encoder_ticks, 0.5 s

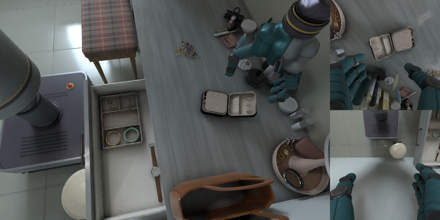R joints -36 29 -7 109 -17 53 -49, 550 56 1092, 0 0 -100, 0 100 0, 202, tips 0 -119 232, 37 116 235, 0 116 235, -37 116 235. L joints 69 44 -9 58 1 58 -22, 272 1028 892, 1 3 -100, -60 -80 -3, 137, tips 0 84 232, 37 -81 235, 0 -81 235, -37 -81 235. Torso joints 104. Camera 551 634 1434, -37 11 -92, 18 98 5
1639,2378,1965,3289,1850,2653,1491,202,0,-119,232,37,116,235,0,116,235,-37,116,235,2829,2543,1946,2703,2061,2706,1803,137,0,84,232,37,-81,235,0,-81,235,-37,-81,235,104

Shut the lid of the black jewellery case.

1639,2380,1965,3287,1851,2655,1491,202,0,-119,232,37,116,235,0,116,235,-37,116,235,2830,2540,1948,2718,2061,2674,1797,139,0,85,232,37,-82,235,0,-82,235,-37,-82,235,104
